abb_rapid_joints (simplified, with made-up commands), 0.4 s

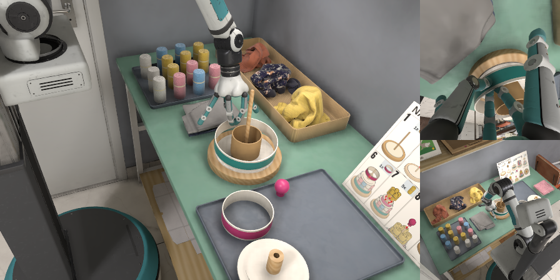R joints 5 50 103 -35 31 119, 571 -118 863, -2 -30 -95, -5 -95 30, 0, tips 0 -7 145, 100 -32 140, 6 7 147, -6 6 147, -100 -32 140. Torso joints 783. Base. Camera 91 -933 1574, 34 69 -65, 91 -42 3
MoveAbsJ [4.9,50.2,102.6,-34.7,31.4,118.9], v10, fine, tool0;
g_MoveTo 0.0;
Set_thumb [0.0,-6.7,145.3];
Set_index [100.1,-32.4,139.9];
Set_middle [6.0,6.5,147.1];
Set_ring [-5.6,5.7,147.4];
Set_little [-100.1,-32.4,139.9];
Set_torso [782.7];
Set_base [0.0,0.0,0.0];

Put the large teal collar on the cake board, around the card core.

MoveAbsJ [2.8,54.0,101.0,-43.3,33.0,128.4], v100, fine, tool0;
Set_thumb [0.0,3.3,139.3];
Set_index [99.9,-32.2,140.3];
Set_middle [-3.8,-3.6,138.4];
Set_ring [3.9,-5.0,138.4];
Set_little [-100.0,-32.2,140.3];
Set_base [0.1,-0.1,0.0];
